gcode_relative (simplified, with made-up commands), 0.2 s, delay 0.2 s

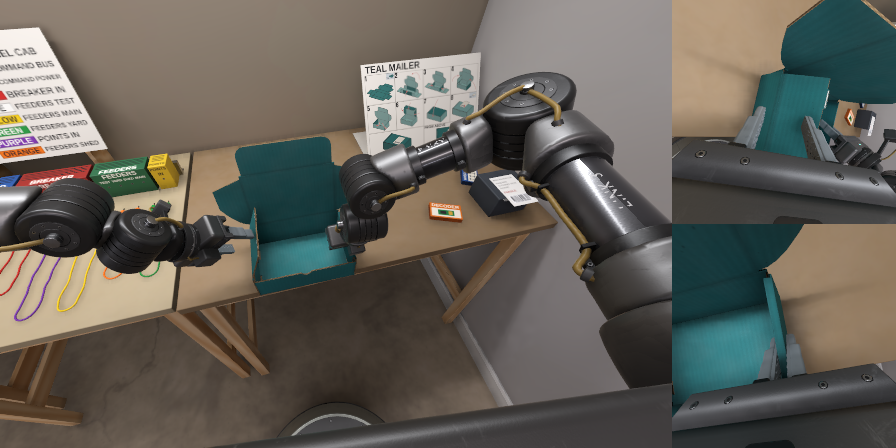R 532 -79 46, 45 6 -89, 14 -99 0, 9. L 499 163 125, 49 -46 -74, 13 -81 58, 52. Base. Camera 126 -9 611, 63 -7 -77, -11 -99 0

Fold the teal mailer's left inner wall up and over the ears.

T1 G91 G1 X0.0 Y0.0 Z0.0 A0.0 B0.0 C0.0 S4.9
T2 G91 G1 X7.3 Y-10.8 Z-18.8 A0.3 B-0.8 C0.7 S67.7
